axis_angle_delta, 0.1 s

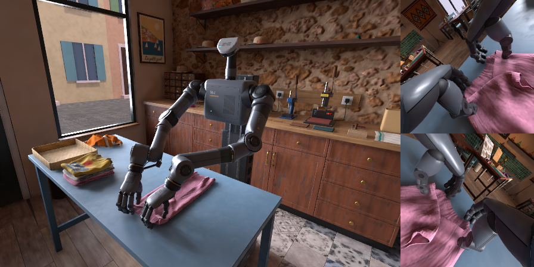R 730 -25 19, 1 1 -100, 90 43 1, 45, tips 16 16 124, 26 78 125, 6 78 125, -15 78 121. L 719 99 19, 1 -1 -100, -94 35 -1, 44, tips 17 -17 123, 26 -78 125, 6 -78 125, -15 -77 121. Base. Camera 1138 623 562, -76 -58 -30, -61 79 2

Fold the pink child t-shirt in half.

right position: 0.1 -0.1 -0.4; rotation: -0.33 0.80 -0.50 0.1; gripper: 4.5; thumb: 0.1 0.0 0.0; index: 0.0 0.0 0.0; middle: 0.0 0.0 0.0; ring: 0.0 0.0 0.0
left position: 0.0 0.0 -0.4; rotation: -0.22 0.87 0.43 0.2; gripper: 4.5; thumb: 0.0 0.1 0.0; index: 0.0 0.0 0.0; middle: 0.0 0.0 0.0; ring: 0.0 0.0 0.0
base: 0.0 0.0 0.0
